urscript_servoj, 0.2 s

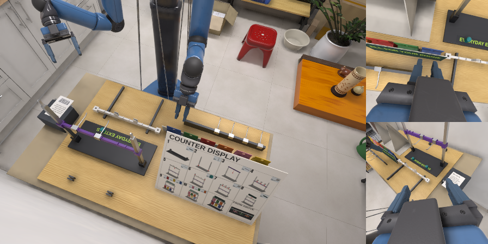R joints 48 -3 133 60 -108 -54, 416 -313 1112, 66 51 -56, 61 -79 0, 94. L joints 2 4 116 6 -91 -10, 543 211 1000, 49 -8 -87, -17 -99 0, 26. Torso joints 762. Base. Camera 985 257 1763, -48 -4 -88, -18 98 5
servoj([0.8365, -0.0586, 2.3265, 1.0523, -1.8863, -0.9351]) # right
rq_move(0) # right
servoj([0.0381, 0.0681, 2.0275, 0.1004, -1.5881, -0.1813]) # left
rq_move(185) # left
set_torso([0.762])
set_base([0.000, 0.000, 0.0000])

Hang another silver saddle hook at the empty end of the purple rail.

servoj([0.8359, -0.0588, 2.3272, 1.0513, -1.8862, -0.9346]) # right
servoj([0.1787, 0.0124, 2.0487, 0.1635, -1.5709, -0.3070]) # left
set_base([0.000, 0.000, -0.0004])
